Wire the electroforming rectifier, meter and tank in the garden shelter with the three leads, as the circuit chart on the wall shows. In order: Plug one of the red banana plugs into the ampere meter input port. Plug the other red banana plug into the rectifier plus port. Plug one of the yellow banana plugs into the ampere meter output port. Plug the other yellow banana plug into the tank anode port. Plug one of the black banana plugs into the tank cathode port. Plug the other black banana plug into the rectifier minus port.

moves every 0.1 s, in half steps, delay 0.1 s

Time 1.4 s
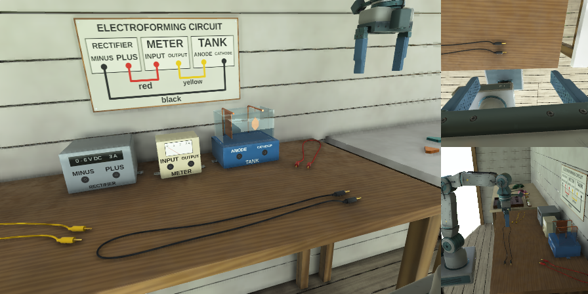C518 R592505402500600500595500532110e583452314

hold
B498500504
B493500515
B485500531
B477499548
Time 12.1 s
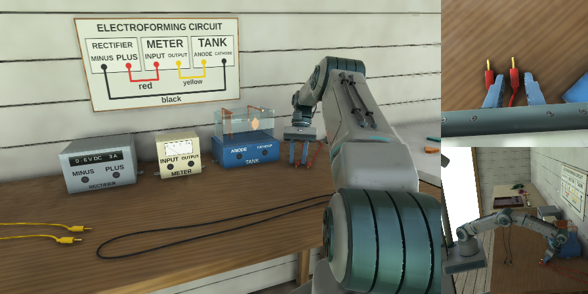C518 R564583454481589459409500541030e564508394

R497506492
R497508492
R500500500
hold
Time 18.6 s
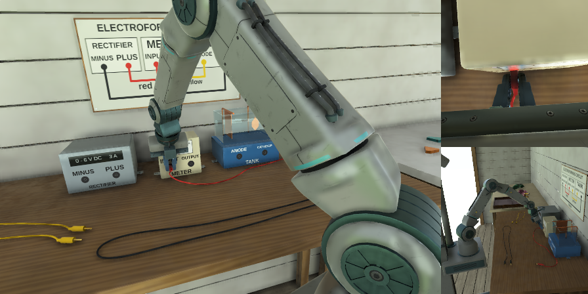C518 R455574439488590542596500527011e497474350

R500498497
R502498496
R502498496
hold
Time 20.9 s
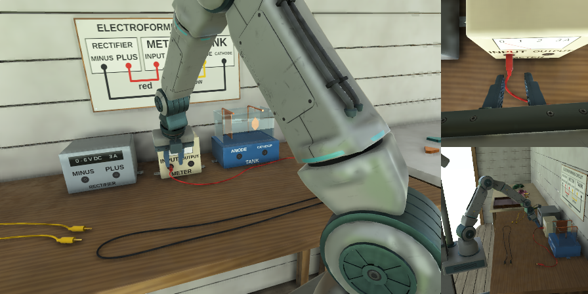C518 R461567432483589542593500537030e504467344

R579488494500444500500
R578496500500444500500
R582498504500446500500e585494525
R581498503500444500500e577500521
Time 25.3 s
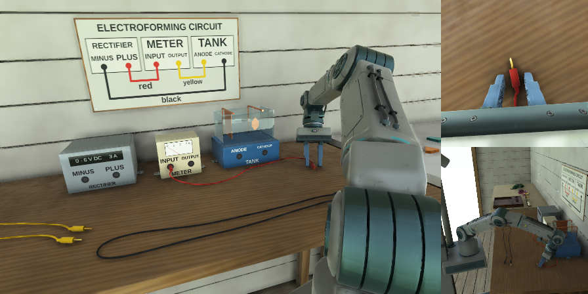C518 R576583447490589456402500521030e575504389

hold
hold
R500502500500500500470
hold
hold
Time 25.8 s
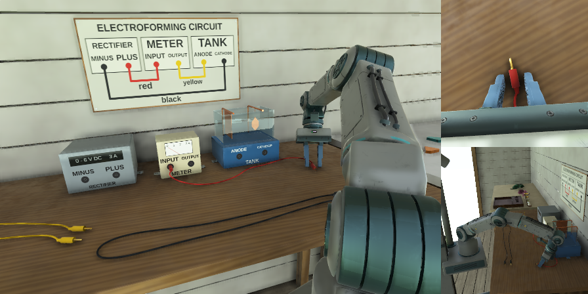C518 R576583446490589456402500521019e575504389

hold
hold
hold
R490476497500504500500
R478448494500510500500
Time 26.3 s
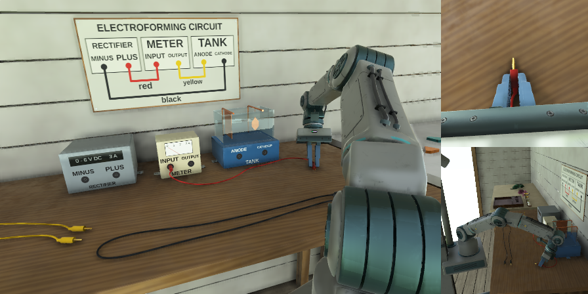C518 R576583446491589456402500521011e575504389

R455426487500524500500
R432426482500540500500
R410442479500552500500
R396460474500554500500
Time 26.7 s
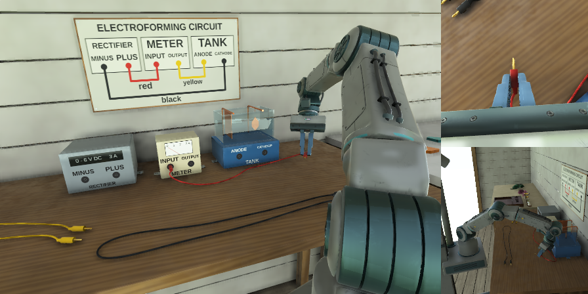C518 R565569444482589459409500541011e572495384

R388480473498554501500
R387490472498554501500
R385498473501554502500
R385500473501554502500
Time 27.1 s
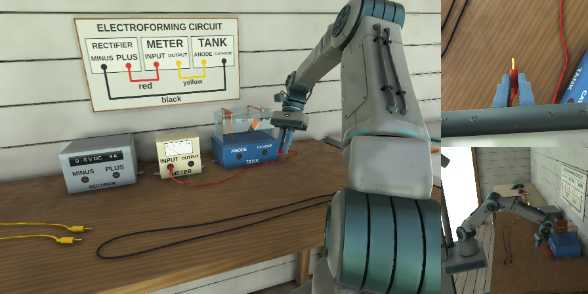C518 R543566439468589468430501572011e567483376

R388500473500554500500
R388498473500556500500
R388498473500554500500
R388498473500554500500
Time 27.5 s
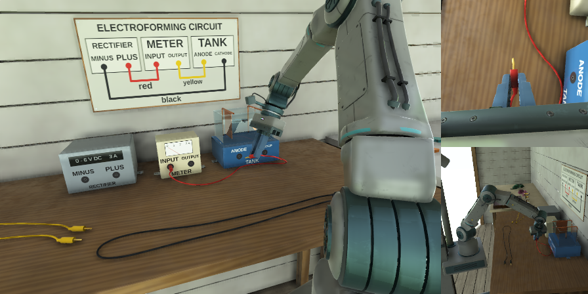C518 R520566433458589483462500593011e559473368

R392500475500554500500
R392500475500554500500
R392498475500554500500
R391498474500554500500
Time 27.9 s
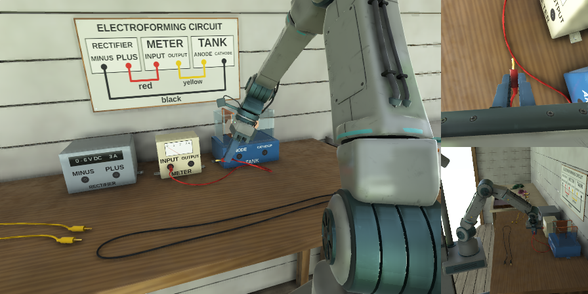C518 R498566428455589499499500600011e550466360

R391500474500554500500
R394500474500554500500
R395500476500554500500
R394498474500554500500
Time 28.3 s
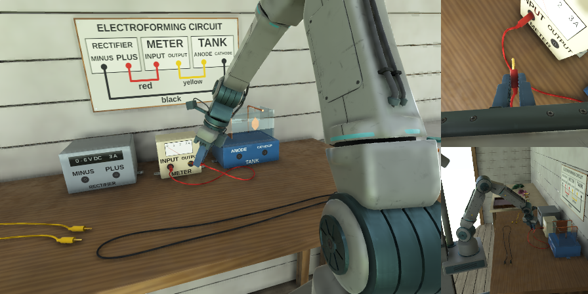C518 R476566423458589516536500593011e538462353

R395498473500554500500
R398498473500554500500e416502467
R401500473500552500500e417508471
R399500475500552500500e415514472
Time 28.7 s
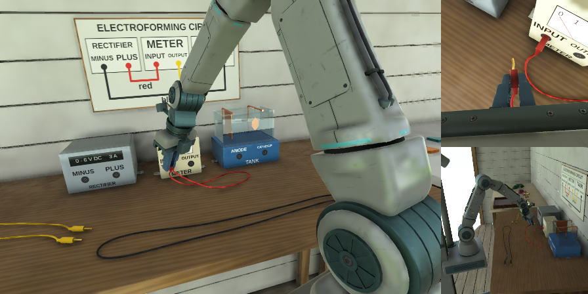C518 R455565418467589530567500574011e522461346

R399502475500554500500e404522468
R398504476500554500500e398530463
R404510481500550500500
R413516489500546500500
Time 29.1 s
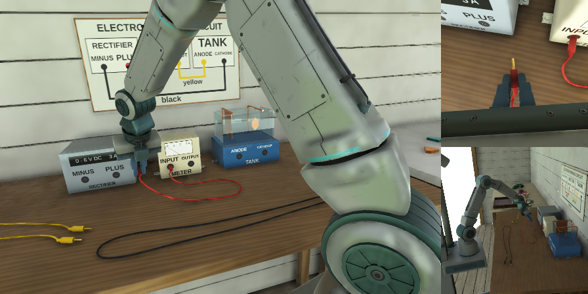C518 R435566414479590540589500545011e504465340

R428524498500532500500
R437530506500516500500
R453532514
R465528514
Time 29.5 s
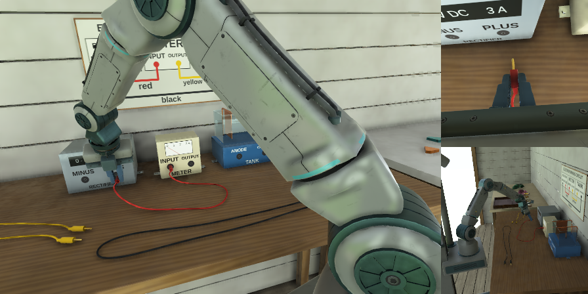C518 R420571414488590543596500528011e487475337

R482518509
hold
hold
hold
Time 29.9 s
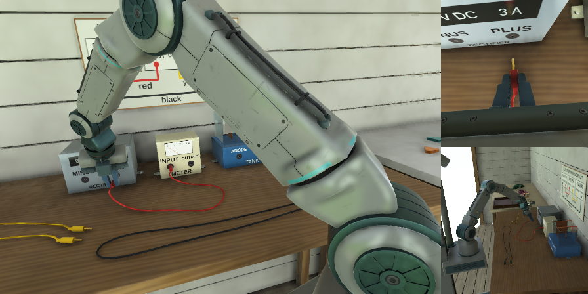C518 R417574415488590543596500528011e483479339

hold
R497500515503502500500
R494500528
R491502535503502500500
R493500533
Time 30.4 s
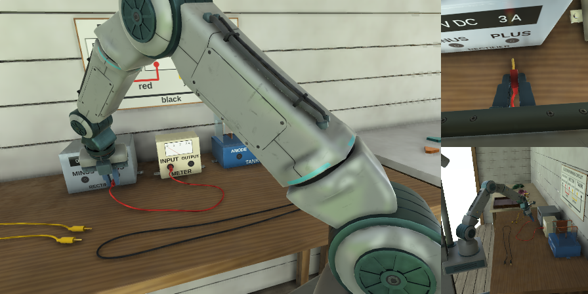C518 R416574417488589544596500527011e482481340

R495500529
R494500525
R495500519
R494500518
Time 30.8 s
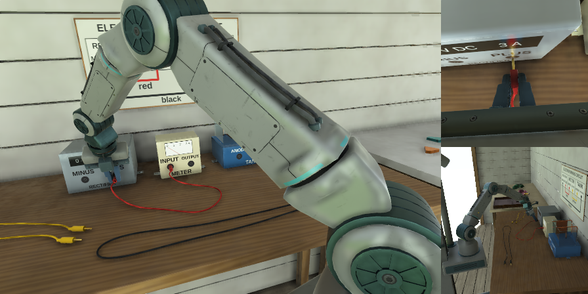C518 R415574424488589544596500527011e480483344

R493500521
R493500523
R493500523
R492500526
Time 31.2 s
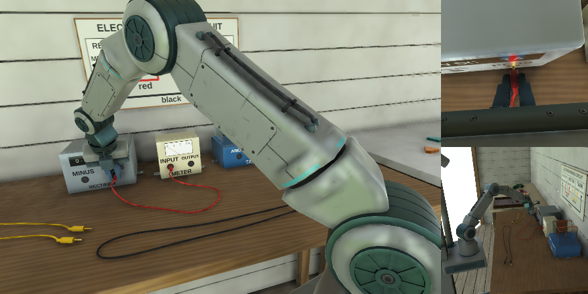C518 R414574427488589544596500526011e480486347

R494500528
hold
hold
R499500508
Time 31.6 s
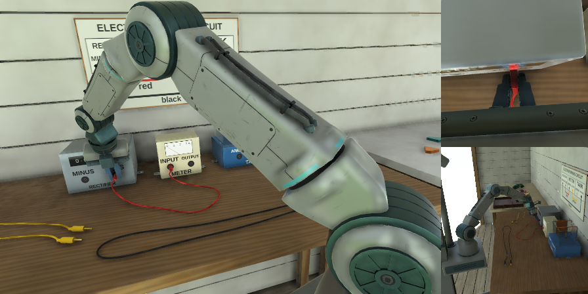C518 R414574428489590543596499527011e479487348

R502500499
R503500498
hold
R503500500
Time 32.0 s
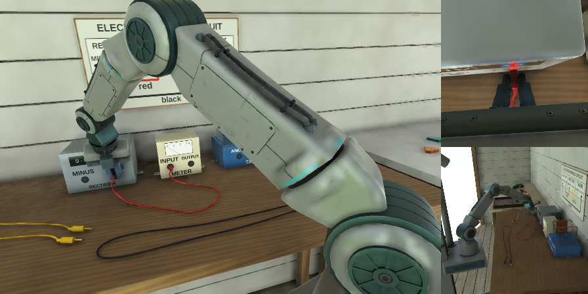C518 R414574428487589544596500527011e480486347

R502500499
hold
R502500499502500499519
hold
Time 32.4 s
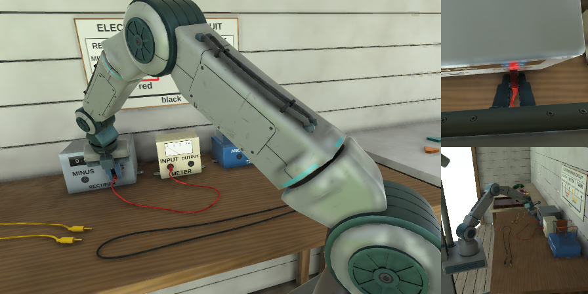C518 R414574428488589544596500527011e480486347

R502500499500500500500
hold
R503486490
R503464472
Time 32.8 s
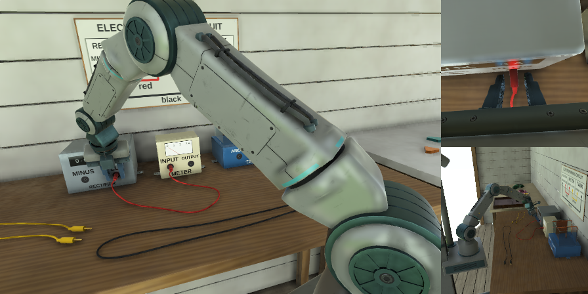C518 R414574428488589544596500527030e480486347

R504452459500512500500
R501460456500532500500
R500478457499548498500
R497488457499554498500
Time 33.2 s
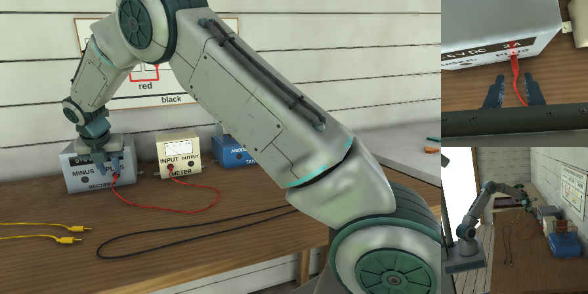C518 R414567420494589545599500514030e481482340

R497490454500556500500
R497494454500556500500
R494496454500556500500
R494500454499556498500
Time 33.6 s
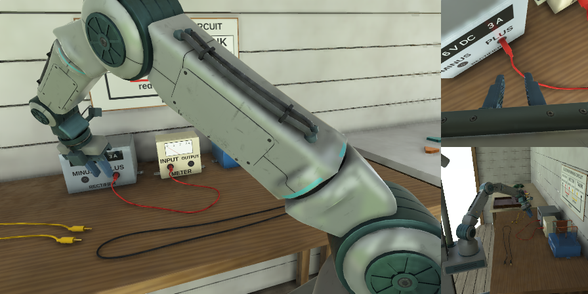C518 R414565411511589544597500475030e474485333

R493502452499556498500
R493502452500556500500
R493502452502556499500
R492504451500556500500
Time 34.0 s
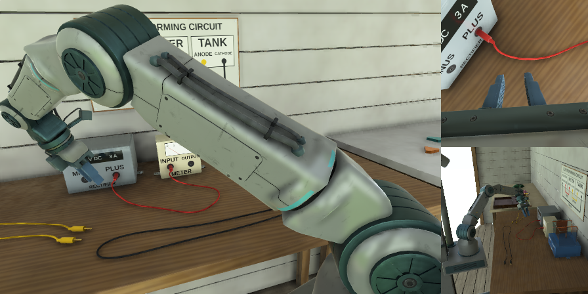C518 R412565402525589537583500444030e467493330

R492506451500556500500
R492506451500556500500
R492506451499556498500
R490508452499556498500
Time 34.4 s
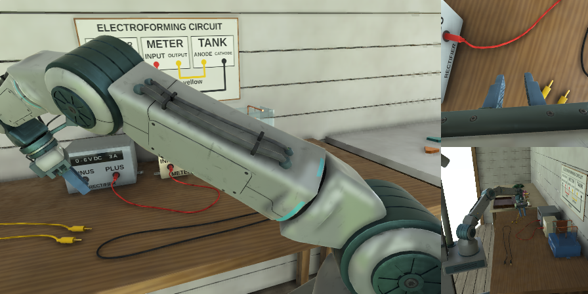C518 R410566391539589523551501414030e462501330

R492508453500554500500
R491508456500548500500
R492506461500542500500
R493506468500536500500
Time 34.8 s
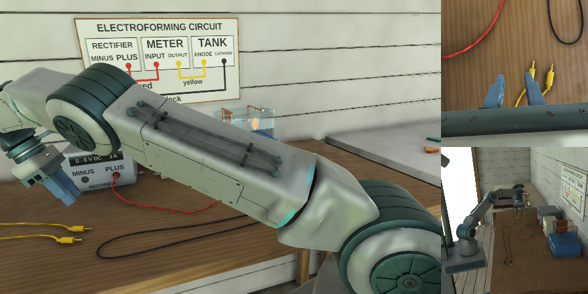C518 R408568381545589508517500401030e458509332

R492506471498528501500
R492506471498516501500
R494506476500508500500
hold
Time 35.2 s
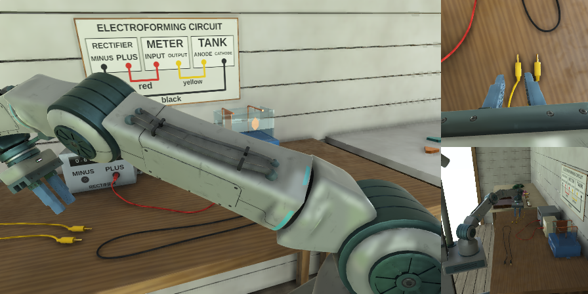C518 R407569375545589500500500400030e457512333

R500500497
hold
hold
hold
hold
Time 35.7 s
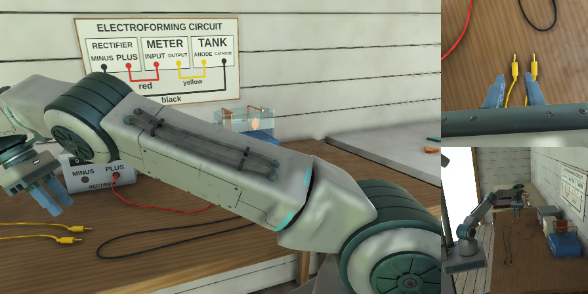C518 R406569375545589500500500400030e457511332

hold
R501498502
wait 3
R510518500500504500500
R517538499500506500500
R520546500500508500500
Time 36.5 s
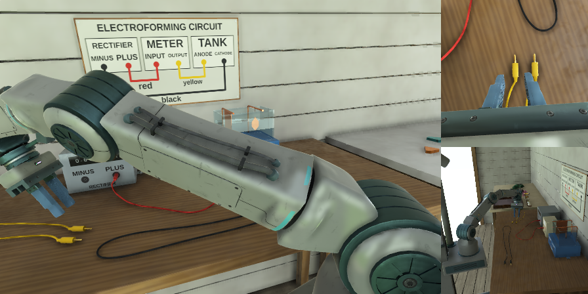C518 R408571375545589499498500400030e457511332

R516542501500508500500
R513536500
R509530498
R506522498
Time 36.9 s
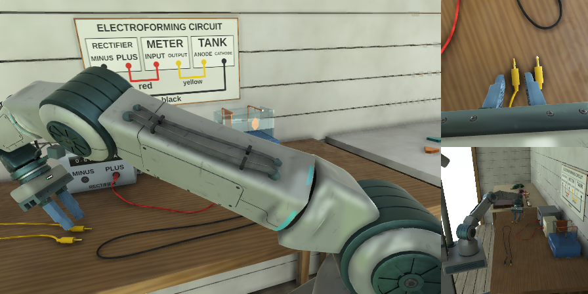C518 R411579375545589498494500400030e457510330

R504516499
R503510500
R502506499
R500506500
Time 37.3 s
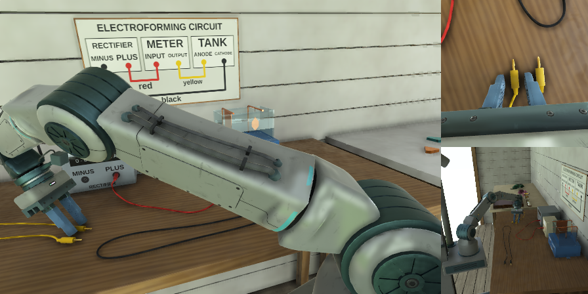C518 R411582375545589498494500400030e457510330

R501506502
R501504502
R501502502500500500470
hold
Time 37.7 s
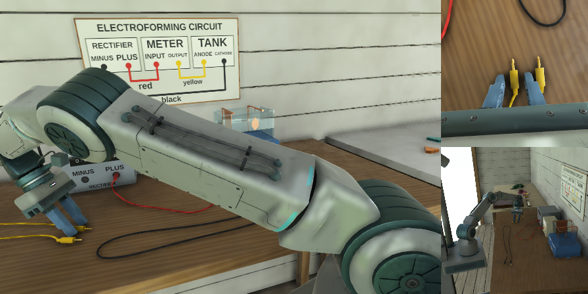C518 R411583374545589498494500400030e457510329

hold
hold
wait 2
R509478505500498500500
R517454512500492500500
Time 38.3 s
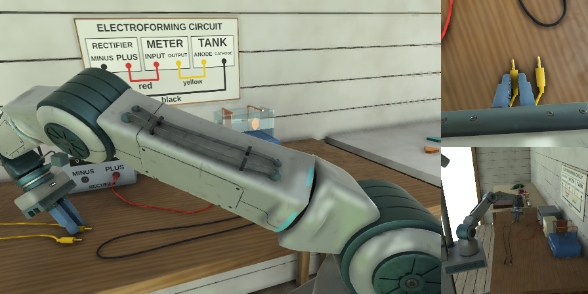C518 R411583375545589498494500400011e457510330

R527434522498476501500
R538438529500460500500
R547448537500450500500
R557458544500448500500
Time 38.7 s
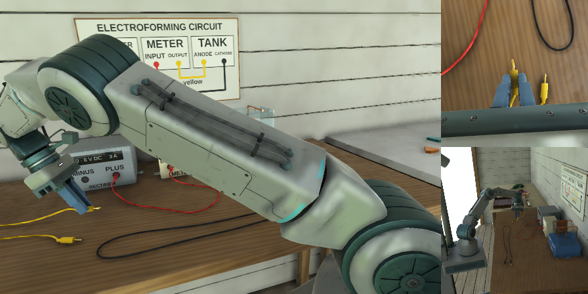C518 R418571379545589506513500401011e461501328

R562470550500448500500
R566482552500448500500
R566492552500446500500
R566496552500446500500
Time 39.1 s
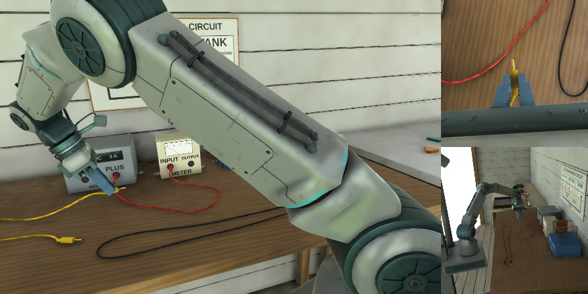C518 R428566388540589520544500410011e470487324

R566498552501446502500
R565500551501448502500
R565500551500448500500
R562500550500448500500
